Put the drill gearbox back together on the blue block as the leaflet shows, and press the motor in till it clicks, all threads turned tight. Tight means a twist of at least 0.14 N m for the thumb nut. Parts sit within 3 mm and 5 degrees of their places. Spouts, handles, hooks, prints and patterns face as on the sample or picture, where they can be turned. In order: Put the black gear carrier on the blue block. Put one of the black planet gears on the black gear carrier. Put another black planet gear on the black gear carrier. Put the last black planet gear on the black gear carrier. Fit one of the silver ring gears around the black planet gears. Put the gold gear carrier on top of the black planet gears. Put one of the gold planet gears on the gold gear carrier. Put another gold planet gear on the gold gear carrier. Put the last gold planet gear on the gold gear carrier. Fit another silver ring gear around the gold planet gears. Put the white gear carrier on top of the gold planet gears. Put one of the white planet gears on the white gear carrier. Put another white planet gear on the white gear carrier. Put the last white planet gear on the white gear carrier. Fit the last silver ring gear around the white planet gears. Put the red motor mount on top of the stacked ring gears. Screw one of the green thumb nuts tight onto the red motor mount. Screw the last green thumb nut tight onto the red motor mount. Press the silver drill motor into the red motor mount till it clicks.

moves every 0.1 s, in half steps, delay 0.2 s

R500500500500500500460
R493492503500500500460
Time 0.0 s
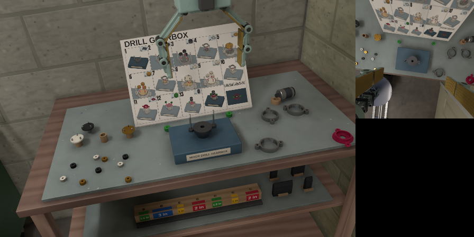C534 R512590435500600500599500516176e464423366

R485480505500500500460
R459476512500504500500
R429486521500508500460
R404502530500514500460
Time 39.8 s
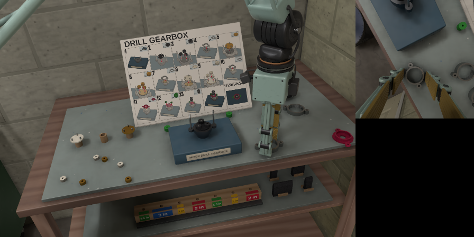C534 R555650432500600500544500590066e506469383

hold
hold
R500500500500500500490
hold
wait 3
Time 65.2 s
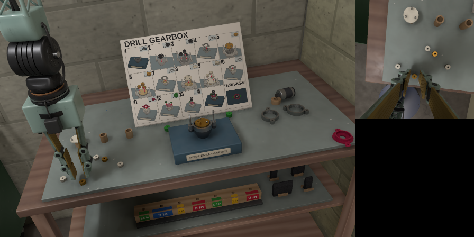C534 R418645410500600500599500514028e418443405

R500516498
R500510500
R500506500
hold
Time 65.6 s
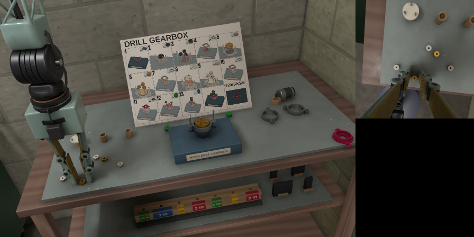C534 R418650410500600500599500514028e418447408

R500500500500500500482
hold
hold
hold
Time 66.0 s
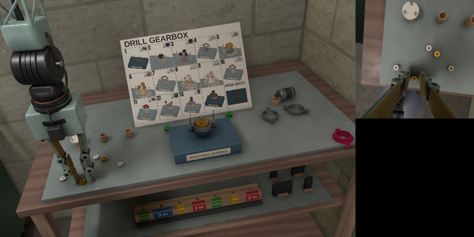C534 R418650410500600500599500514021e418448409

hold
R500500500500500500493
hold
hold
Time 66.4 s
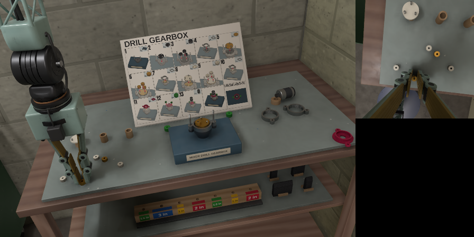C534 R418650410500600500599500514015e418447409

R500482500
R502462500
R508442502500504500500
R515432505500508500500
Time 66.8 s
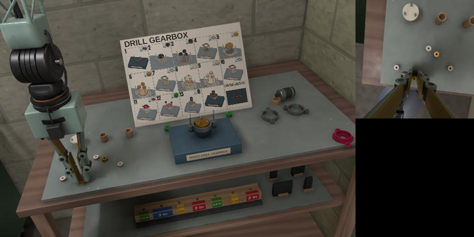C534 R418648410500600500599500514014e418446408

R535424511498518500500
R559422520498532500500
R586432527498542502500
R604452532500548502500
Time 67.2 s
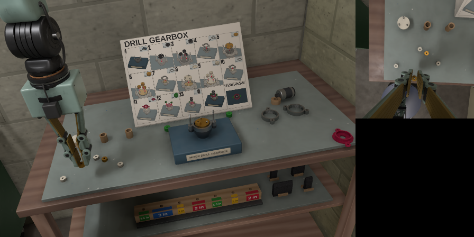C534 R423632412500600501600500504014e420433395

R615470537500550500500
R617480537501552496500
R619482535499552496500
R619484535499552494500
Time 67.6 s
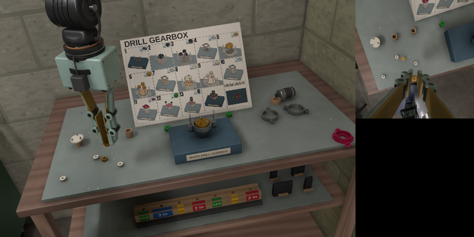C534 R445622419497600500595503469014e435426384

R621482536501552496500
R619482537501550494500
R619482537501550494500
R617484537501552496500
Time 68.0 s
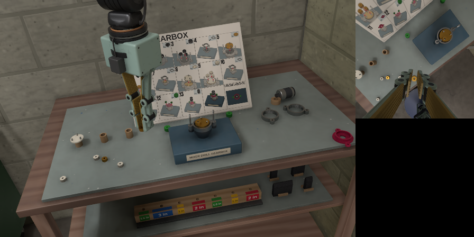C534 R470618426498600500576502435014e449427380

R619486535501550496500
R619490537501546496500
R608498533501536496500
R592512528501522494500
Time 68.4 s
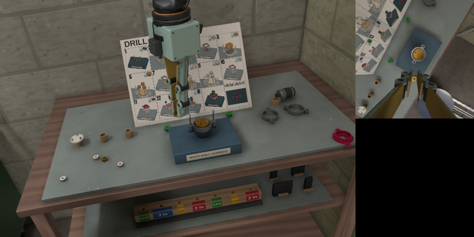C534 R495615434498600500548501412014e462431378

R565530521501510494500
R534548513
R511550506
R500540500
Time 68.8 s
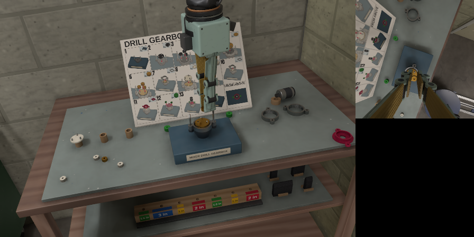C534 R513618439499600499534500406014e473438381

R498524500
hold
hold
hold
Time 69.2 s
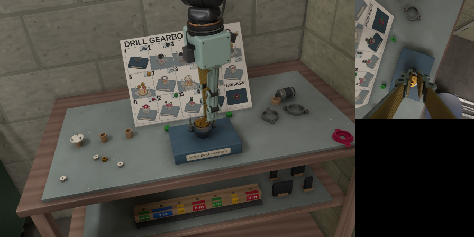C534 R513625440500600500534500406014e475443384

hold
R500502500
R500504500
R500508500
R500508500
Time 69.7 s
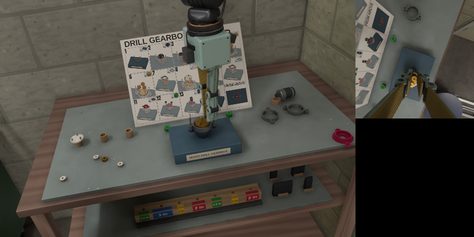C534 R513625440500600500534500406014e476443385

R500508500
R500508500
R500508500
R500506500
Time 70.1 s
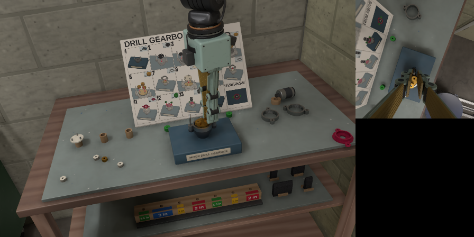C534 R513627440500600500534500406014e476444386

R500504500
hold
hold
R500502500500500500510
R500502500500500500504
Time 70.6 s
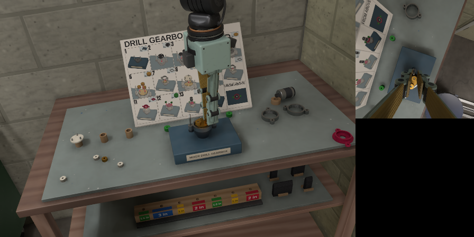C534 R513628440500600500534500406014e477445386

hold
hold
hold
hold
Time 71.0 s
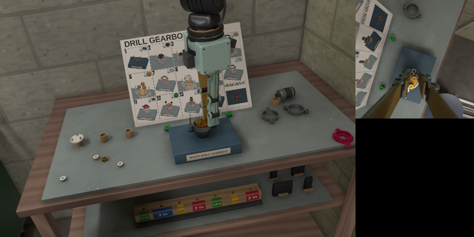C534 R513629440500600500534500406024e477445386

R500490502
R500474500
R498456500
R496442499
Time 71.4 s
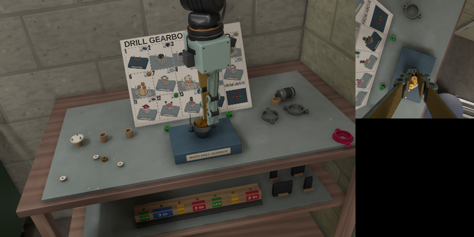C534 R513627440500600500534500406019e476445386

R480446498
R454460495
R422482491500500500509
R398498488
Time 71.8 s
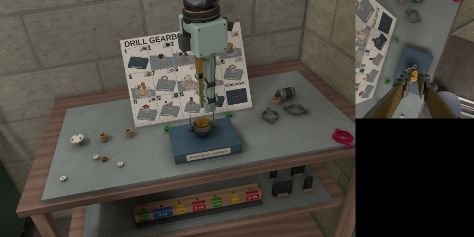C534 R511617439501600501534500406019e472437381

R384508488
R380516489
R382518487497500504500
R382520487
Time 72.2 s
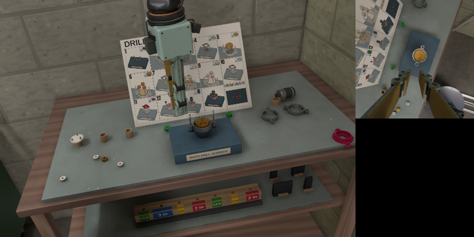C534 R491616437502600501534501406028e460431381

R380520487
R380520487
R384522488
R384530488
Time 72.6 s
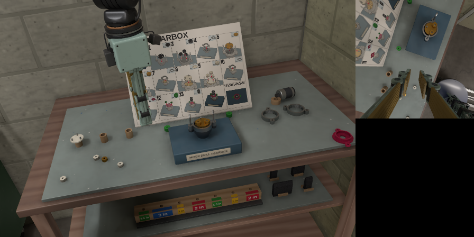C534 R466620435502600501534500406028e446429385

R394546490
R410568491
R434580491
R462580497
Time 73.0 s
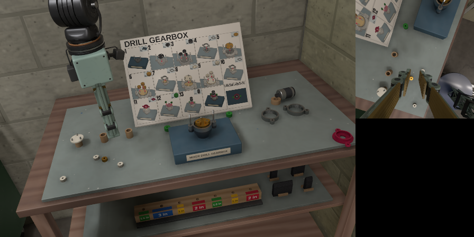C534 R441626432502600500534500406028e431431391

R484562499
R496542499
R500522500
R500510500
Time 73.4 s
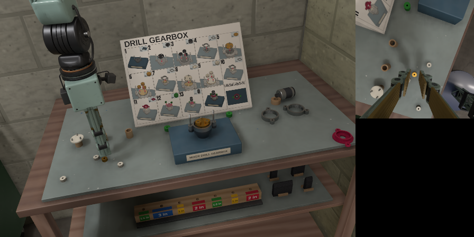C534 R431643431501600500534499406028e426443404

R500502500
hold
hold
R500512500
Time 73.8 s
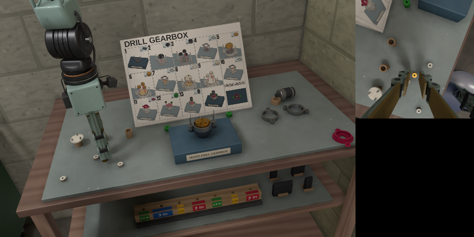C534 R431645431500600500534500406028e427445406

R500522500
R500524500
R500518500
R500510502
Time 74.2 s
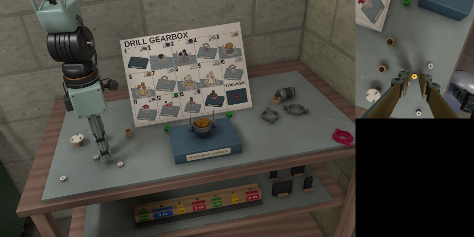C534 R432648431500600500534500406028e428447407

hold
R500500500
R500500500500500500482
hold
hold
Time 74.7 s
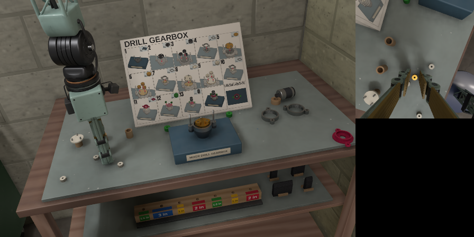C534 R432650431500600500534500406028e428449409

hold
hold
hold
R500500500500500500493
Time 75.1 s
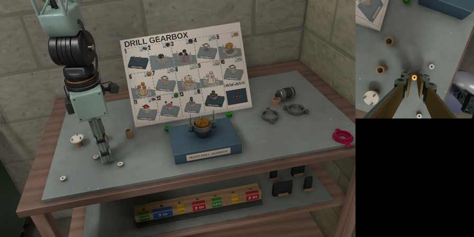C534 R432650431500600500534500406015e428449409

hold
hold
R500482500
R502460500500498500500
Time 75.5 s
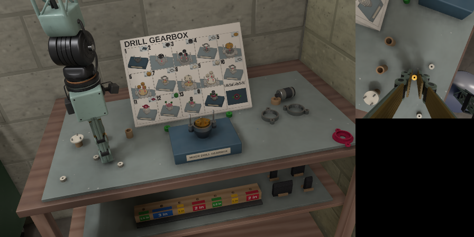C534 R432650431500600500534500406015e428449409

R512430500500490500500
R526414503500478500500
R553408508498460502500
R580418516498444502500
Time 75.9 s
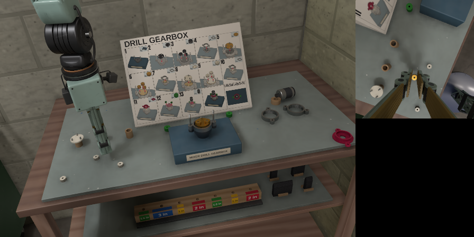C534 R433639431500600501539501408015e428442403

R602438522498438500500
R612456524500436498500
R618472523500436498500
R620478523501436496500
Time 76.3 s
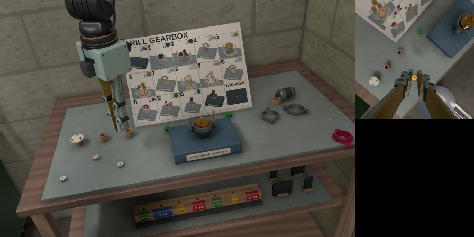C534 R448624434499600500568501427015e437431390

R622478524501436496500
R624476524501434496500
R624478524501434496500
R622482524501438496500
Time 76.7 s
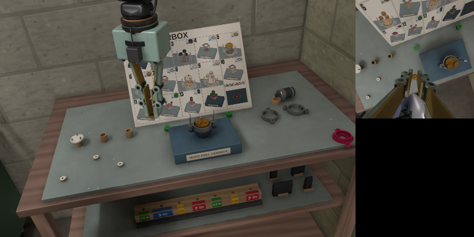C534 R476618440498600500596502473015e451431385

R612496522501454494500
R595510516501472494500
R561532512501486494500
R529548506
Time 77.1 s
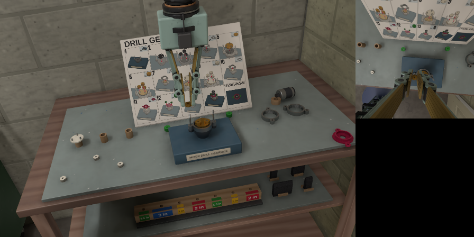C534 R500615444498600499599503512015e464435383

R509550504
R502538500
R500520500
R500508500502500500500
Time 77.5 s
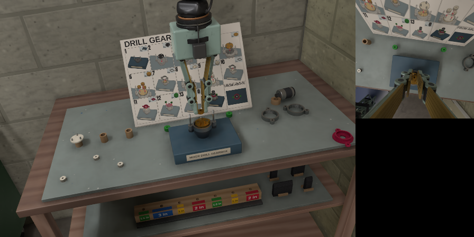C534 R506623446500600499599500516015e470442387

hold
hold
hold
R500504500
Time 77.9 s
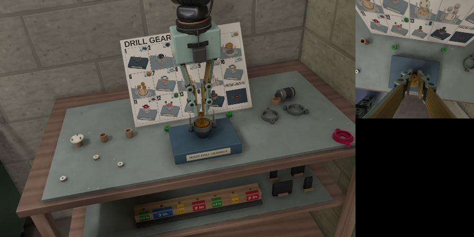C534 R506625446500600500599500516015e471444388

R500506500
R500508500
R500508500
R500508500
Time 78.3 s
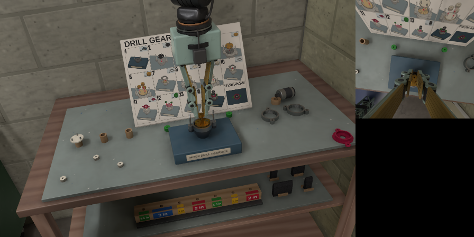C534 R506626446500600500599500516015e471444388

R498508500
R498506500
R500506500
R500504500
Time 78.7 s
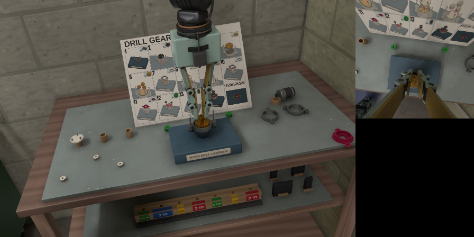C534 R506627446500600500599500516015e472445389

hold
hold
R500502500500500500510
R500502500500500500504
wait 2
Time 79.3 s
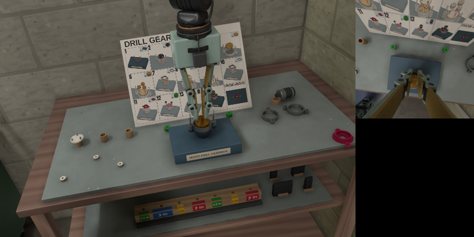C534 R506628446500600500599500516015e472446390

R500492500
R500474498
R500456500
R506444503
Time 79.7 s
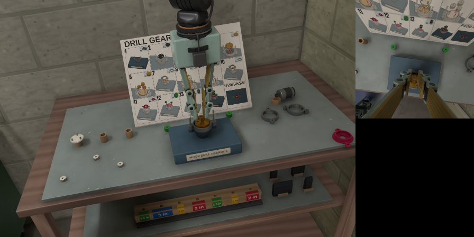C534 R506627446500600500599500516019e472445389

R521446508
R549462520
R579484532500500502540
R602508542498502502540
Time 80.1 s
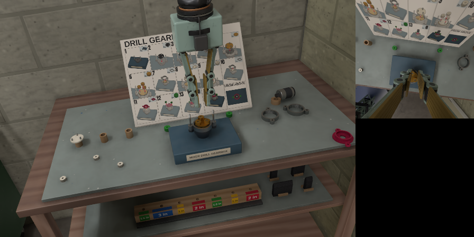C534 R509616447500600501599500516019e470439385

R615520547500502500540
R619528550500500498540
R619530548503500496528
R617534549
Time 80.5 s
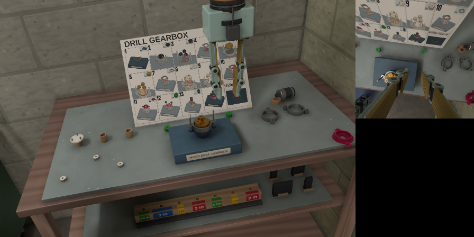C534 R531617456498600499599502515047e480449387

R612544544
R602566542503502496500
R581582534
R553588521
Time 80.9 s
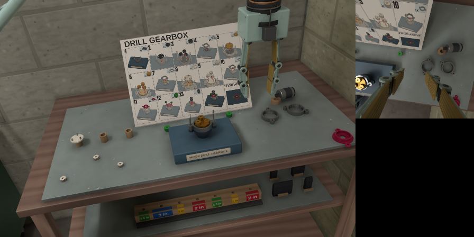C534 R555625466497600498599503515068e495467393

R524576511
R509554504
R502534500
R500514500
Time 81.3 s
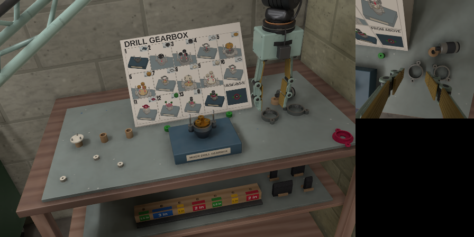C534 R564641470498600499599503514068e504487398

hold
hold
hold
R500512500
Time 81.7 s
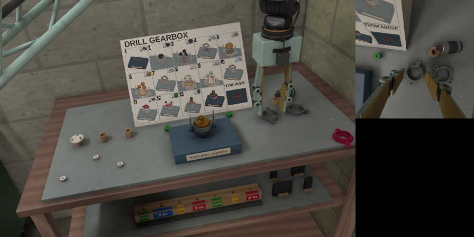C534 R565644470499600500599501514068e505488398

R500524500500500498500
R500526500
R498520500
R498512500
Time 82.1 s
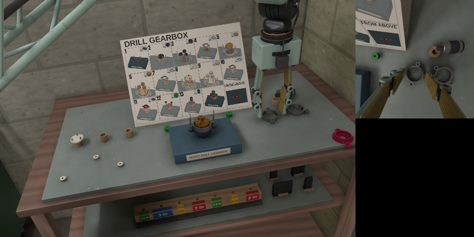C534 R565648470500600500599500514068e505489399

hold
R500500500
R500500500500500500482
hold
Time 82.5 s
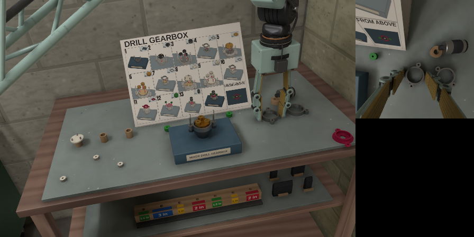C534 R564650470500600500599500514068e505491400

hold
hold
hold
R500500500500500500492
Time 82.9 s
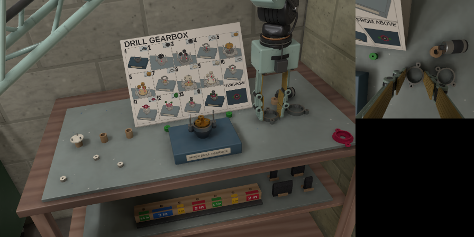C534 R564650470500600500599500514055e505491400

hold
hold
R500480500
R498456500500504500500
R489422494500516500500
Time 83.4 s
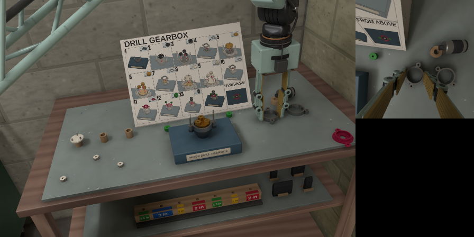C534 R564650470500600500599500514055e505491400

R474404487500530502500
R446398473500552502500
R422410460498570502500
R404434451495574503500
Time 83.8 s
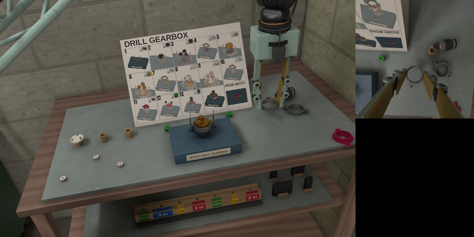C534 R562635468501600501600499502055e501479396

R396452447495574505500
R393468444497576506500
R391468444497574506500
R389470444495574505500
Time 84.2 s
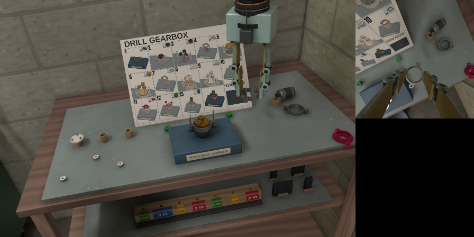C534 R543620459502600502587499451055e488456388

R391474444495572505500
R400488450495556505500
R415504457497534506500
R445520471497518506500
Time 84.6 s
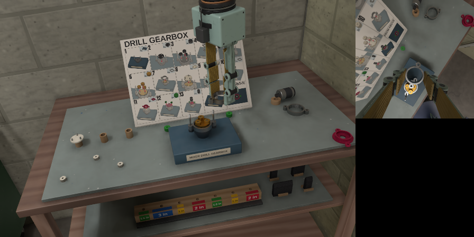C534 R520614447502600502548501412055e474440382

R474526485
R493520497
R498510500
hold
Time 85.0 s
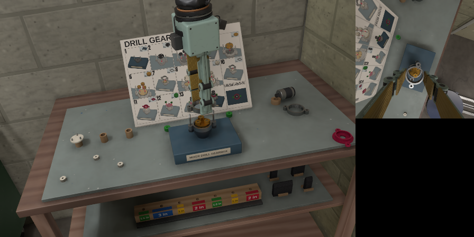C534 R507616440501600501533501405055e469436381

hold
hold
R500502500
R500504500
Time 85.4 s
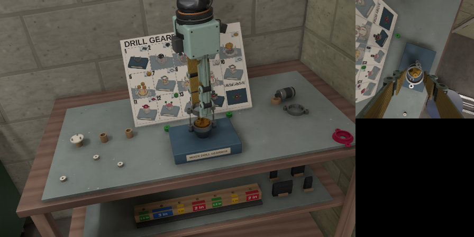C534 R507618440500600500533500406055e470437382

R500508500
R500508500
R500510500
R500510500
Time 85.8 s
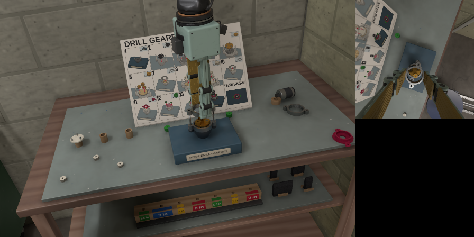C534 R507619440500600500533500406055e470438382

R500510500
R500510500
R500510500
R500510500
